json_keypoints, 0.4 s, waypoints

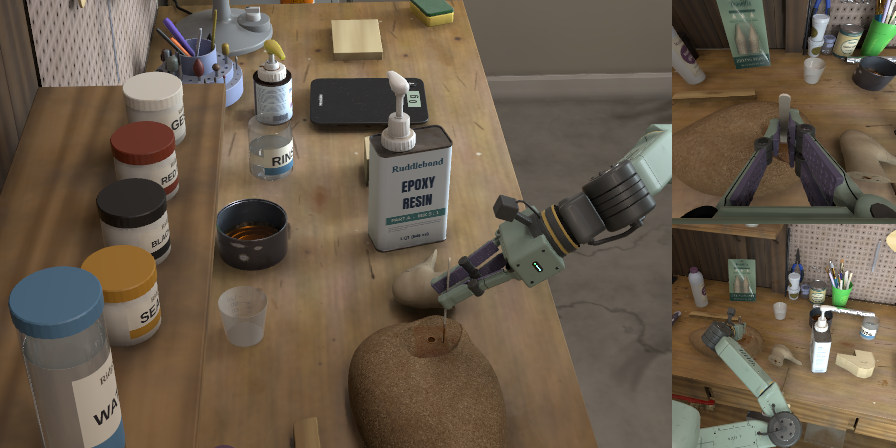R 730 -77 1049, 81 -1 -59, -2 -100 -1, 8. Base. Camera 952 1031 1980, -5 -80 -59, -100 7 0
{"arm": {"points": [633.5, -75.6, 1119.4, 730.8, -62.8, 1048.9, 730.2, -91.1, 1048.6]}, "base": [0.0, 0.0, 0.000]}

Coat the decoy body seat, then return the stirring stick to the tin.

{"arm": {"points": [633.8, -97.1, 1119.4, 730.3, -89.9, 1047.8, 729.7, -109.9, 1047.8]}, "base": [0.8, -0.1, 0.000]}
